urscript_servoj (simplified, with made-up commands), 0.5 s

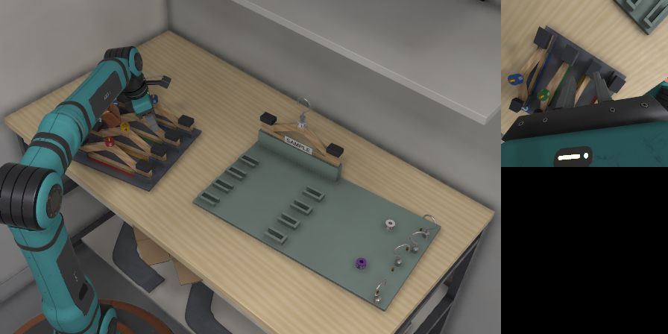R joints -16 -12 114 -15 71 -114, 552 85 152, 20 -20 -96, -72 -70 0, 32. Camera -612 -798 1376, 65 32 -69, 46 -89 3
servoj([-0.2837, -0.2174, 1.9843, -0.2682, 1.2424, -1.9849])
rq_move(180)

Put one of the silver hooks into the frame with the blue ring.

servoj([0.0410, -0.2000, 1.9640, -0.1917, 1.2159, -2.2532])
